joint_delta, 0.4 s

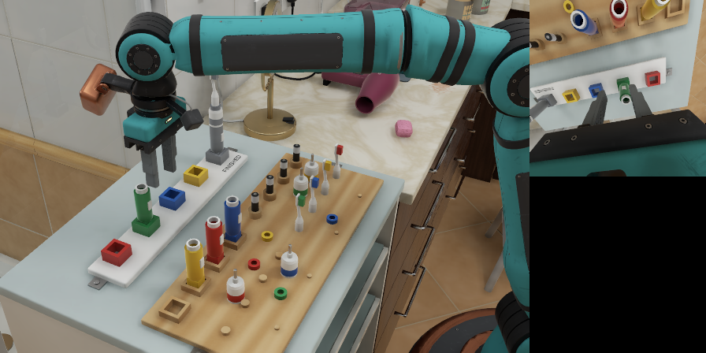R joints -38 13 80 0 87 26, 637 447 134, 0 0 -100, -21 98 0, 40. Camera -32 1012 735, 51 -64 -58, -78 -63 1

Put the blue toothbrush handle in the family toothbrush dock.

R485407613500482515500
